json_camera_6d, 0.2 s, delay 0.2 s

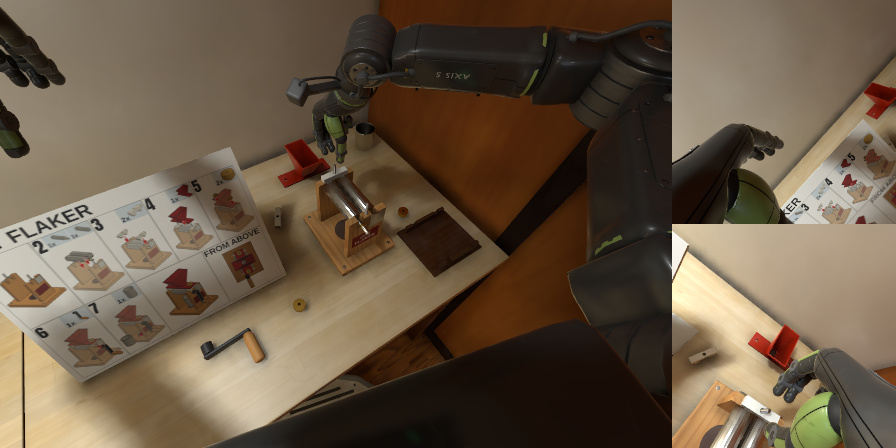R -5 -144 582, 10 68 72, -51 -59 62, 28, tips 15 25 124, 24 68 125, 7 69 125, -10 40 66, -21 39 59. L -295 -116 284, 0 57 82, 29 78 -55, 96, tips 15 12 123, 21 -106 124, 4 -106 125, -13 -107 122, -28 -104 102. Base. Head -17 55. Camera 1417, 0 -57 -82
{"right": {"position": [-0.005, -0.144, 0.582], "rotation": [-0.852, 0.433, -0.294, -0.514, -0.588, 0.625], "gripper": 0.028, "thumb": [0.015, 0.025, 0.124], "index": [0.024, 0.068, 0.125], "middle": [0.007, 0.069, 0.125], "ring": [-0.010, 0.040, 0.066], "little": [-0.021, 0.039, 0.059]}, "left": {"position": [-0.295, -0.116, 0.284], "rotation": [0.956, -0.240, 0.166, 0.292, 0.783, -0.550], "gripper": 0.096, "thumb": [0.015, 0.012, 0.123], "index": [0.021, -0.106, 0.124], "middle": [0.004, -0.106, 0.125], "ring": [-0.013, -0.107, 0.122], "little": [-0.028, -0.104, 0.102]}, "base": [0.000, 0.000, 0.000], "head": [-0.297, 0.959]}

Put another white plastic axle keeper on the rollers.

{"right": {"position": [-0.004, -0.144, 0.582], "rotation": [-0.852, 0.433, -0.294, -0.514, -0.587, 0.625], "gripper": 0.028, "thumb": [0.015, 0.025, 0.124], "index": [0.024, 0.068, 0.126], "middle": [0.007, 0.069, 0.125], "ring": [-0.010, 0.040, 0.065], "little": [-0.021, 0.039, 0.059]}, "left": {"position": [-0.295, -0.116, 0.284], "rotation": [0.957, -0.240, 0.166, 0.292, 0.783, -0.550], "gripper": 0.096, "thumb": [0.015, 0.012, 0.123], "index": [0.021, -0.106, 0.124], "middle": [0.004, -0.106, 0.125], "ring": [-0.013, -0.107, 0.122], "little": [-0.028, -0.104, 0.102]}, "base": [-0.001, 0.000, -0.010], "head": [-0.296, 0.959]}
